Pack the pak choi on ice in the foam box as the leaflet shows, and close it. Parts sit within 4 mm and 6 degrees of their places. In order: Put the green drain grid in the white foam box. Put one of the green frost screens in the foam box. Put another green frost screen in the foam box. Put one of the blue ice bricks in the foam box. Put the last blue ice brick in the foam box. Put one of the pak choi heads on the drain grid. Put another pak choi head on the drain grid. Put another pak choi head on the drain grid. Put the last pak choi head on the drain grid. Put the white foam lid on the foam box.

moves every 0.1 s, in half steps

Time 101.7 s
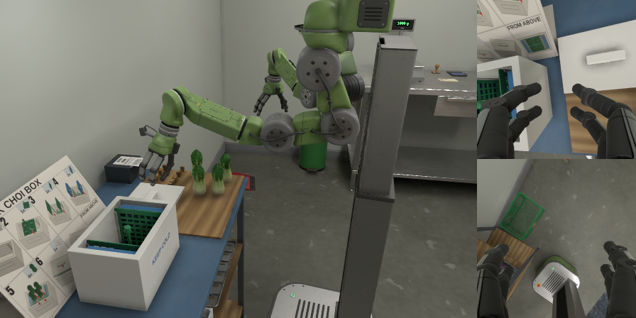C526 R536642682494599513593501537126t518426647i518574647m482574647r482426647e573602607 L431639512465593487533525591042t518529647i518471647m482471646r482529646e526599503

L545512601487506489500
L546512599487506489500
L548512598489506490500
L551512596489504488500
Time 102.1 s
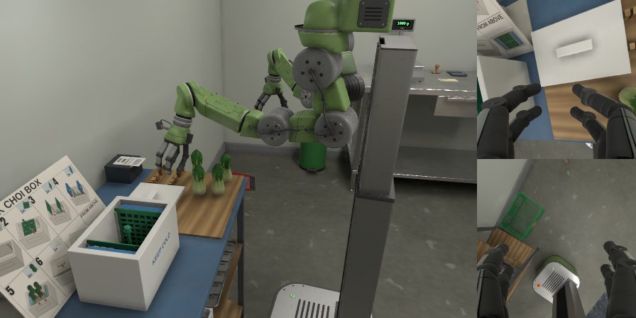C526 R536642682494599513593501537126t518426647i518574647m482574647r482426647e573602607 L441641533471593479539531587042t518529647i518471647m482471646r482529646e526596510

L555512596489504488500
L556512594489506490500
L557512590489506490500
L555512583490504491500
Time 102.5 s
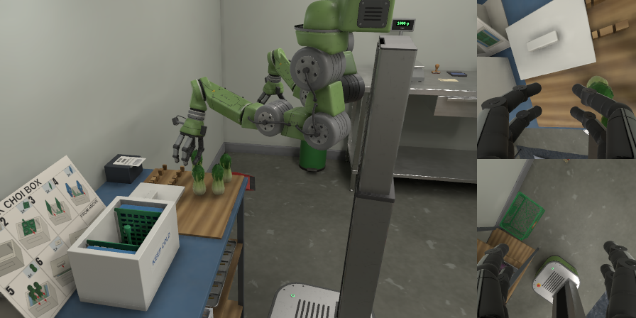C526 R536642682493599513593501537126t518426647i518574647m482574647r482426647e573602607 L452644552477593471544536582042t518529647i518471647m482471646r482529646e525593520

L545510567492504493500
L533508547494502494500
L520504523
L508500507
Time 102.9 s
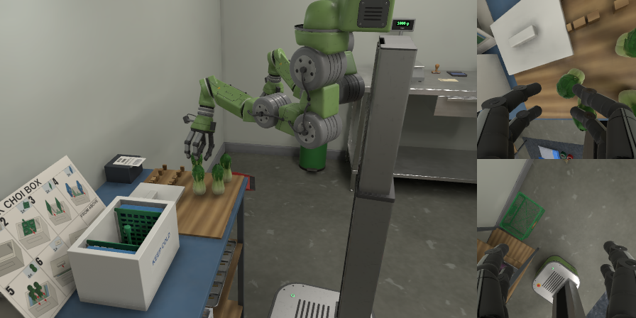C526 R536642683493599513593501537126t518426647i518574647m482574647r482426647e573602607 L459646564480592467547539579042t518529647i518471647m482471646r482529646e524590527

L503500497
hold
hold
hold
